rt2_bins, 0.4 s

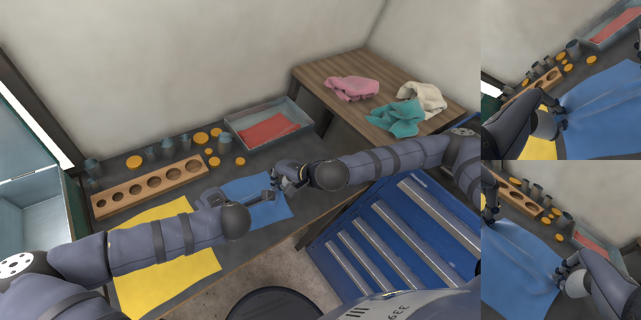R 463 -62 49, 0 8 -100, 98 19 2, 0, tips 13 43 123, 24 50 125, 6 58 123, -10 43 56, -22 41 51. L 437 134 48, 3 -6 -100, -98 -20 -1, 0, tips 15 -39 123, 23 -52 125, 6 -56 123, -10 -43 56, -22 -42 51. Base. Camera 170 213 665, 55 -26 -80, -33 -94 8

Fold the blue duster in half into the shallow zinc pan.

0 132 128 151 130 126 128 255 128 129 129 127 127 128 128 127 128 128 128 128 128 128 128 129 126 150 126 126 128 255 128 128 128 128 128 128 128 129 127 128 128 128 128 128 128 128 128 128
